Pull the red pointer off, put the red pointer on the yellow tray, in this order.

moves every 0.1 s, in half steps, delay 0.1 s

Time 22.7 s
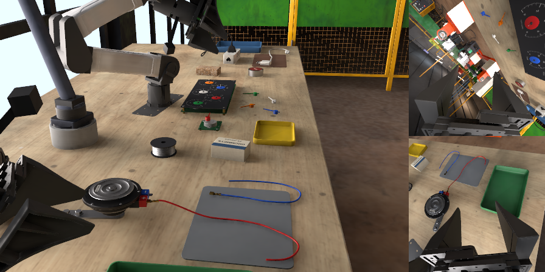C523 R467563356577558527533501405075 L513549532591542496477558578075

hold
R500500500478484493500
R500500500444458481500
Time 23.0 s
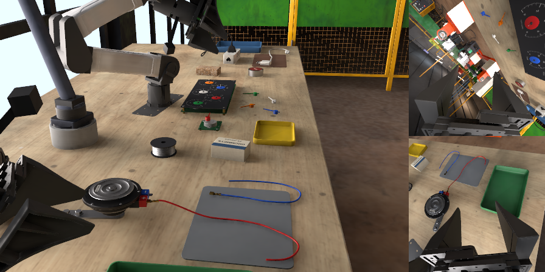C523 R467563356577558527533501406075 L513549532591542496477558578075

R500500498413436470500
R502498496397424464500
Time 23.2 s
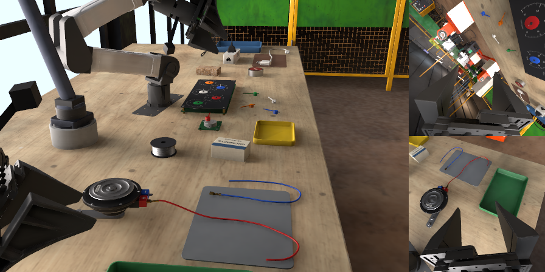C523 R466563356577558527544483412075 L513549532591542496476558578075

R502500498393420462500
R504500496391420460500
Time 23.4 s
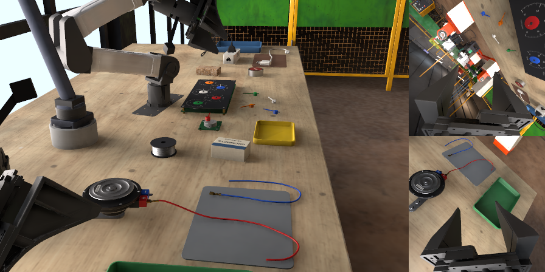C523 R466563356577558527559454433075 L513549532591542496477558578075

R504500494391418460500
R506498494391418460500
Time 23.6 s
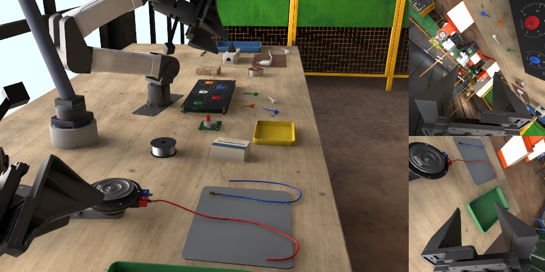C523 R466563357577558527564431467075 L513549532591542496477558578075

R506498494391418458500
R504496496391418458500
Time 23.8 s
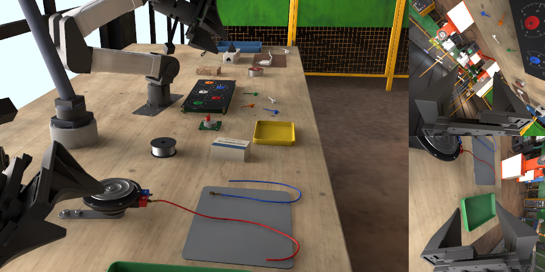C523 R466563356576559528560420505075 L513549532591542496477558578075

R504492496389418459500
R506488498389418459500
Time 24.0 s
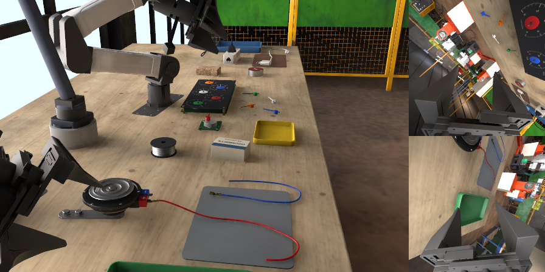C523 R466564356576558528545421543075 L513549532591542496477558578075

R510488520409428464500
R517488554441442473500
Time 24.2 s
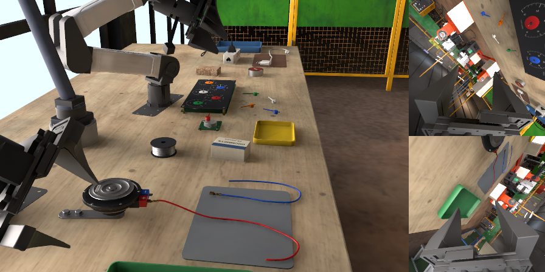C523 R466564356576558527522436574075 L513549532591542496477558578075

R524492593470454483500
R533498619484458486500
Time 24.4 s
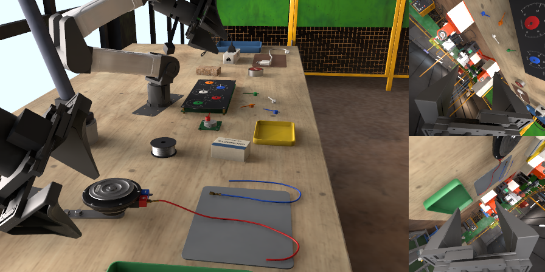C523 R468563360576558530505448586075 L513549532591542496477558578075

R539500631486456486500
R541498633488456488500
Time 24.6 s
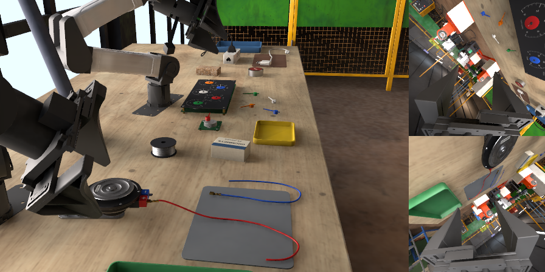C523 R471563370574557537493452588075 L513549532591542496477558578075

R537498633488456488500
R531502633486458490500
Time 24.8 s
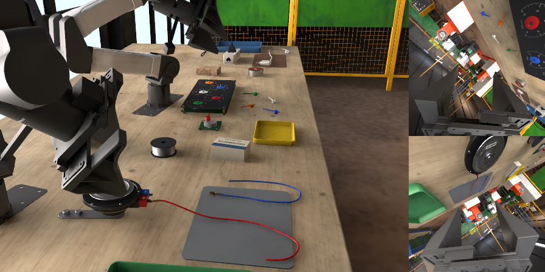C523 R474562381570555545479456587075 L513549532591542496476558578075

R529506635486458490500
R531506637486458490495
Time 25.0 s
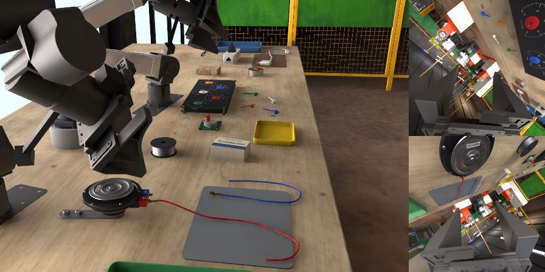C523 R477562393566555551466461585075 L513549532591542496476558578075

R535506635486460490500
R541504633486460490495
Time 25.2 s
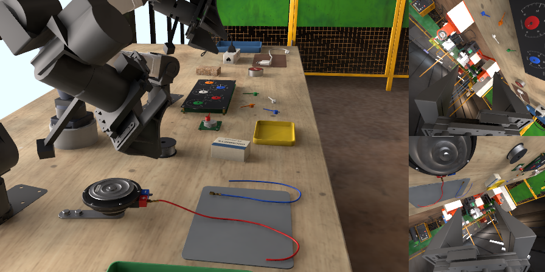C523 R480563404560555558454465582070 L513549532591542496477558578075

R543506633486460490500
R543512633486460492495
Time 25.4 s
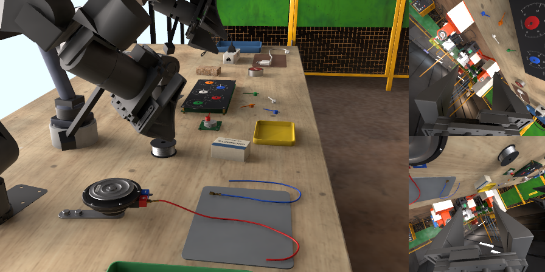C523 R483563416555555563443470576065 L513549532591542496477558578075

R545510633486458490500
R549508635486458486495
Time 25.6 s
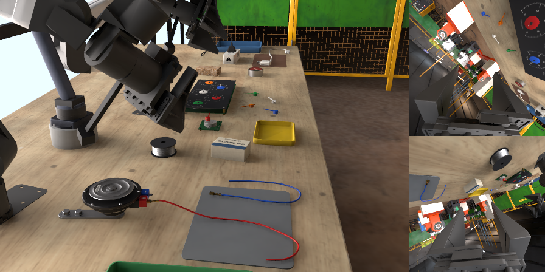C523 R485564426548558566434474570060 L513549532591542496477558578075

R547506635486458486500
R545506635486456486495
